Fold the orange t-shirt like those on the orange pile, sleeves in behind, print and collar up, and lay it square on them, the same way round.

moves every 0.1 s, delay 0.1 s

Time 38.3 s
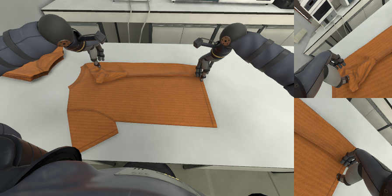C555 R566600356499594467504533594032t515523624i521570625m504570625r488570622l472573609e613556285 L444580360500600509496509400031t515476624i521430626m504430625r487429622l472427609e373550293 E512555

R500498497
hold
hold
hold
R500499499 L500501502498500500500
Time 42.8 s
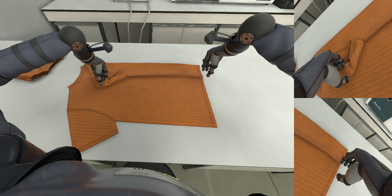C555 R566586351499599486503514599032t515523624i521570625m504570625r488570622l472573609e620552276 L443600350499594466497466406031t515476624i521430626m504430625r487429622l472427609e376554297 E512555

L502499489
L502499488
L502500488
L503500487
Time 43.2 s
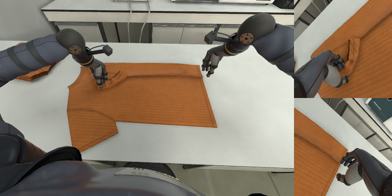C555 R566586351499599486503515599032t515523624i521570625m504570625r488570622l472573609e620552276 L444600344499594466497466406031t515476624i521430626m504430625r487429622l472427609e375553296 E512555

L503500487
L502500486
L502500486
L502499486
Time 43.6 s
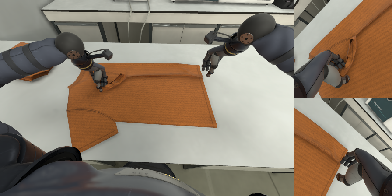C555 R566586351499599486503515599032t515523624i521570625m504570625r488570622l472573609e620552276 L445600338499594466497466406031t515476624i521430626m504430625r487429622l472427609e373553294 E512555

L502499486
L501500485
L501500485
L501499485
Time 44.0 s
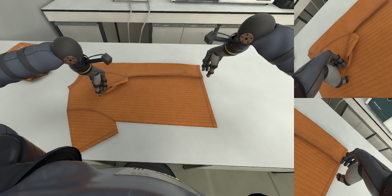C555 R566586351499599485503515599032t515523624i521570625m504570625r488570622l472573609e620552276 L446600332499594466497466406031t515476624i521430626m504430625r487429622l472427609e372553291 E512555

L501498486
L501498487
L501497488
L500495491
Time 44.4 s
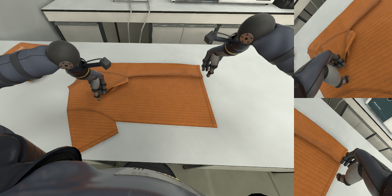C555 R566586351499599486503515599032t515523624i521570625m504570625r488570622l472573609e620552276 L446599326499594466497466406031t515476624i521430626m504430625r487429622l472427609e371552289 E512555

L500493493
L500492495
L500491496
L500491497e499495500
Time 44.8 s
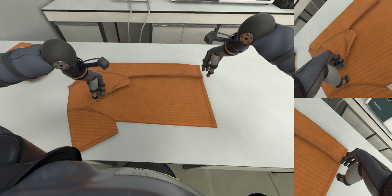C555 R566586351499599486503514599032t515523624i521570625m504570625r488570622l472573609e620552276 L446596324499594466497466406031t515476624i521430626m504430625r487429622l472427609e370551288 E512555

L500492498e499494500
L500495499
hold
hold
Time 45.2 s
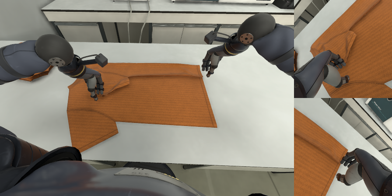C555 R566586351499599486503514599032t515523624i521570625m504570625r488570622l472573609e620552276 L446593323499594466497466406031t515476624i521430626m504430625r487429622l472427609e370550288 E512555

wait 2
Re500496500
hold
Re501496499 Le500497500
R500501499e501496498 Le500495499
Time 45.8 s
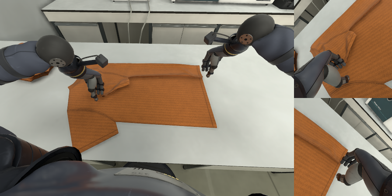C555 R566586351499599486503514599032t515523624i521570625m504570625r488570622l472573609e620552276 L446594323499594466497466406031t515476624i521430626m504430625r487429622l472427609e370550288 E512555

Re501496498
hold
Re501494499 Le500493499
R500501500e501492498 L500501500e500490499
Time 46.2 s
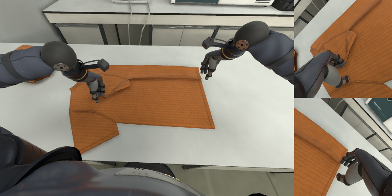C555 R566590351499599486503514599032t515523624i521570625m504570625r488570622l472573609e621554276 L446597323499594466497466406031t515476624i521430626m504430625r487429622l472427609e370551288 E512555

Re501490498 Le500488499
Re501491498 Le500489499
Re500492498 Le500488500
Re500491498 Le500487500
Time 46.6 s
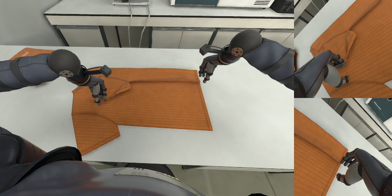C555 R566596351499599485503515599032t515523624i521570625m504570625r488570622l472573609e621556275 L446603323499594466497466406031t515476624i521430626m504430625r487429622l472427609e370552287 E512555

Re500489498 Le500486500
Re500489498 Le500485500
Re500489498 Le501484501
Re500490498 Le501486501
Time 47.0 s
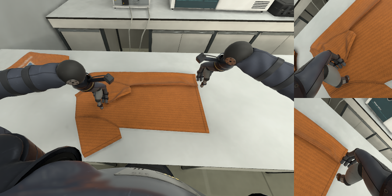C555 R566603351499599486503514599032t515523624i521570625m504570625r488570622l472573609e621559274 L446611323499594465497465406031t515476624i521430626m504430625r487429622l472427609e370554287 E512555

Re500490498 Le501487501
Re499490499 Le501487501
Re499490499 Le501487501
Re499489499 Le501488502
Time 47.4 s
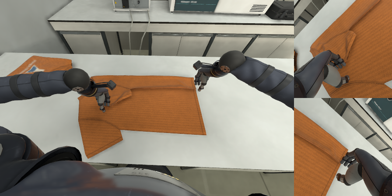C555 R566612351499599485503515599032t515523624i521570625m504570625r488570622l472573609e621563274 L446619323499594466497466406031t515476624i521430626m504430625r487429622l472427609e370556287 E512555

Re499490499 Le501489502
Re499491499 Le502489502
Re499491499 Le502488502
Re498491499 L500500500e502489502
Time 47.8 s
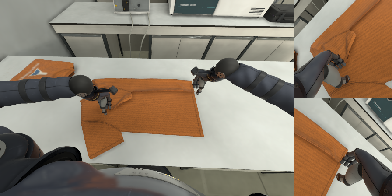C555 R566619351499599485503515599032t515523624i521570625m504570625r488570622l472573609e621566274 L446626323499594466497465406031t515476624i521430626m504430625r487429622l472427609e370558288 E512555

Re498490499 Le502488502
Re498489499 Le502487503
Re498489499 Le503488503
Re498489499 Le503488503
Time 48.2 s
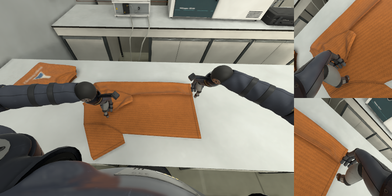C555 R566627351499599485503515599032t515523624i521570625m504570625r488570622l472573609e620570273 L446634323499594466497466406031t515476624i521430626m504430625r487429622l472427609e371561289 E512555

Re498489499 Le503487503
Re497489500 Le503488503
R500500500e497489500 Le503488503
Re497489499 Le503488503
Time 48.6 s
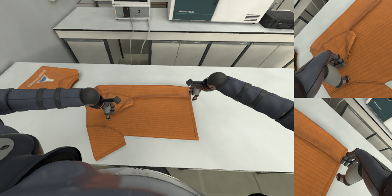C555 R566636351499599485503515599032t515523624i521570625m504570625r488570622l472573609e619573273 L446643323499594466497466406031t515476624i521430626m504430625r487429622l472427609e372564290 E512555

Re497488499 Le504488503
Re497488500 L500499500e504487504
Re497489500 Le504489503
Re496490500 Le504490503
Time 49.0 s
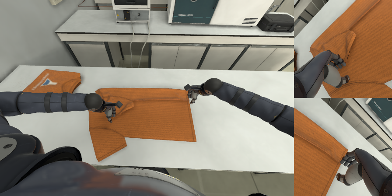C555 R566644351499599485503515599032t515523624i521570625m504570625r488570622l472573609e617577273 L446651323499594465497465406031t515476624i521430626m504430625r487429622l472427609e374567292 E512555

Re496489500 Le504489503
Re496489500 Le505489503
Re496488500 Le505489503
R500499500e496490500 Le504490503
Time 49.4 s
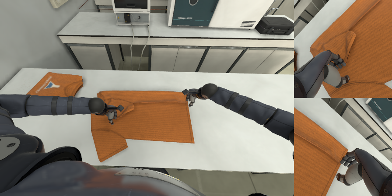C555 R566652351499599485503515599032t515523624i521570625m504570625r488570622l472573609e616580273 L446660323499594466497466406031t515476624i521430626m504430625r487429622l472427609e376571293 E512555

Re497493500 Le504493502
Re498494500 Le503494501
Re498494500 Le502495501
Re498495500 L500499500e502496501
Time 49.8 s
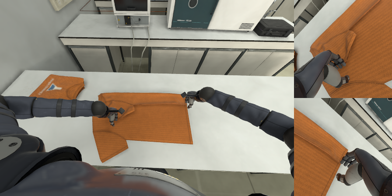C555 R566658351499599485503515599032t515523624i521570625m504570625r488570622l472573609e614583273 L446666323499594466497466406031t515476624i521430626m504430625r487429622l472427609e377573294 E512555

Le502496501
hold
R500499500 L500499500
hold
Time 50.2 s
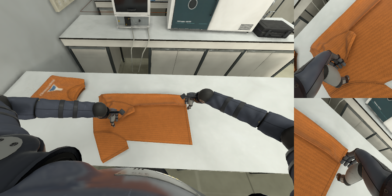C555 R566661351499599485503515599032t515523624i521570625m504570625r488570622l472573609e613583273 L446668323499594466497466406031t515476624i521430626m504430625r487429622l472427609e378574295 E512555

hold
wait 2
B500500506
B500500521
R499499500 L499500499 B500500540
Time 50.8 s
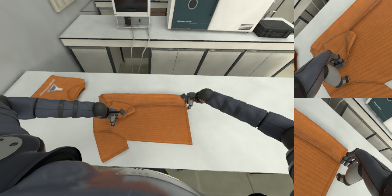C555 R566660351499599485503515599032t515523624i521570625m504570625r488570622l472573609e613583274 L446668323499594466497466406031t515476624i521430626m504430625r487429622l472427609e378574294 E512555

R497499500 B500500551
B500500551
L498500500 B500500540
B500500522
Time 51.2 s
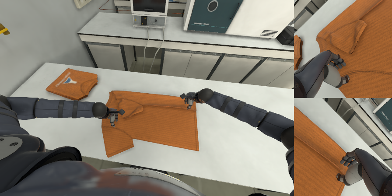C555 R566660351499599485503515599032t515523624i521570625m504570625r488570622l472573609e614583273 L446668323499594466497466406031t515476624i521430626m504430625r487429622l472427609e378574294 E512555

hold
R504501499 L504499500
hold
R500500500
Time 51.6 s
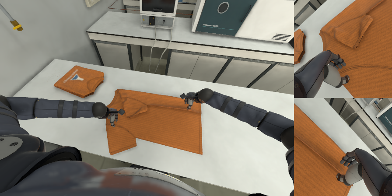C555 R566660351499599485503515599032t515523624i521570625m504570625r488570622l472573609e613583273 L446668323499594466497466406031t515476624i521430626m504430625r487429622l472427609e378574294 E512555

hold
R499499500
hold
hold
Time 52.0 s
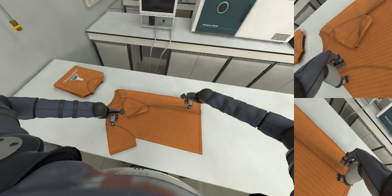C555 R566660351499599485503515599032t515523624i521570625m504570625r488570622l472573609e614583273 L446668323499594466497466406031t515476624i521430626m504430625r487429622l472427609e379574294 E512555

E496502
E483513
E466526
E461531
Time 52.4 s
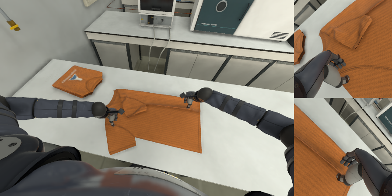C556 R564660353499599485501515599032t515523624i521570625m504570625r488570622l472573609e612583276 L444667322500594466499466406031t515476624i521430626m504430625r487429622l472427609e377574292 E511556

hold
hold
hold
hold
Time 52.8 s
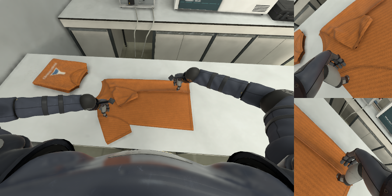C562 R548659362501599485489515598032t515523624i521570625m504570625r488570622l472573609e607582292 L434666316504594466511466407031t515476624i521430626m504430625r487429622l472427609e371572278 E504562

hold
hold
hold
R502500496 L503500503501501500500
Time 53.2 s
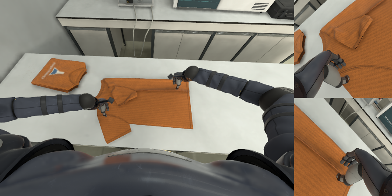C562 R547658362501599486488515598032t515523624i521570625m504570625r488570622l472573609e606581293 L433666316504594466512466407031t515476624i521430626m504430625r487429622l472427609e370572277 E503562

R504501491501501500500 L506500506502501500500
R506501488501502500500 L508500508503502500500
R506501487501502500500 L508499509504502500500
R507501485501502500500 L509499510504502500500
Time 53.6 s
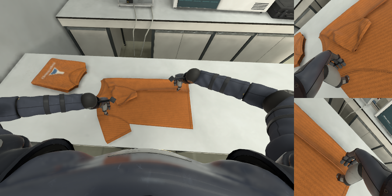C562 R549659359501599487490513599032t515523624i521570625m504570625r488570622l472573609e608582290 L435666319504595469509469405031t515476624i521430626m504430625r487429622l472427609e371573279 E503562

R508501484502502500500 L509500510504503500500
R507501483502502500500 L510501511505503500500
R508501482502502500500 L510501511505503500500
R509501482502502500500 L510500510505503501500
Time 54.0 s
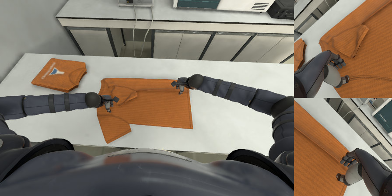C562 R552659352501599489493511599032t515523624i521570625m504570625r488570622l472573609e613582285 L439666323503597475506475403031t515476624i521430626m504430625r487429622l472427609e373575281 E503562

R509502481501502500500 L510500510506503501500
R509501481501502500500 L509501510506503500500
R509501480502502500500 L509502509505503500500
R509501480502502500500 L509502508505504500500
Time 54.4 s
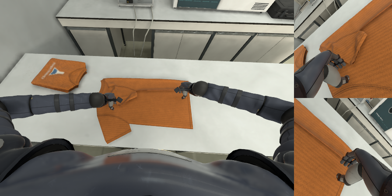C562 R556660344501600492495508600032t515523624i521570625m504570625r488570622l472573609e618582278 L443666328501599483501483401031t515476624i521430626m504430625r487429622l472427609e376578283 E503562

R509502480502503500500 L508502508506504500500
R509501481502503500500e510495486 L507502507506503500500
R508501481502502500500 L507502507505503500500
R508501481501502500500 L507504507505502500500
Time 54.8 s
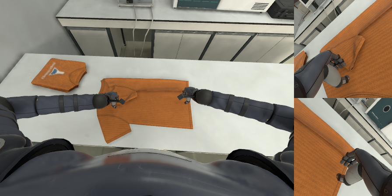C562 R559660336500600495499505600032t515523624i521570625m504570625r488570622l472573609e622581271 L446667332500600490497490401031t515476624i521430626m504430625r487429622l472427609e378581284 E503562

R508502481501502500500 L507507506505501500500
R508501483502502500500 L506510505504500500500
R507501484502502500500 L505511504504500500500e506507503
R507501485501502500500 L503511502503500500500
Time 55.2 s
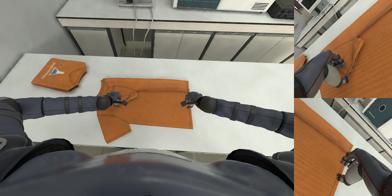C562 R563661328500600498502502600032t515523624i521570625m504570625r488570622l472573609e625580265 L449671335500600497495497400031t515476624i521430626m504430625r487429622l472427609e380584285 E503562

R506501487501502500500 L501510501502500500500
R505501489 L500509500
R504501490501501500500 L500507500
R503501494 L500504500
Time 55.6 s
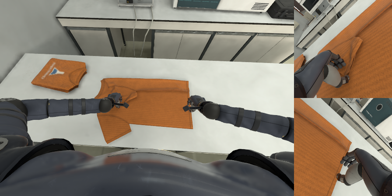C562 R566661323500600500505500600032t515523624i521570625m504570625r488570622l472573609e627578260 L450675335500600500495500400031t515476624i521430626m504430625r487429622l472427609e382587286 E503562

R501500498
hold
hold
L500500501t500496500i500506500m500505500r500506500l500505500
L500500502
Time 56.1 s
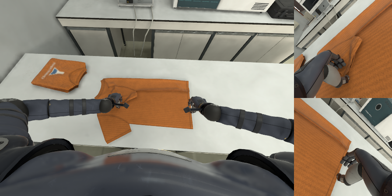C562 R566661321500600500505500600032t515523624i521570625m504570625r488570622l472573609e628578259 L450676335500600500495500400031t515476624i521431626m504431625r487429622l472427609e383587286 E503562

L500500502t500496500i500507500m500505500r500506500l500505500
L500500502t500496500i500507499m500505500r500506500l500505500
L500500502i500507499m500505500r500506500l500505500
L500500502t500497500i500506500m500505500r500506500l500505500
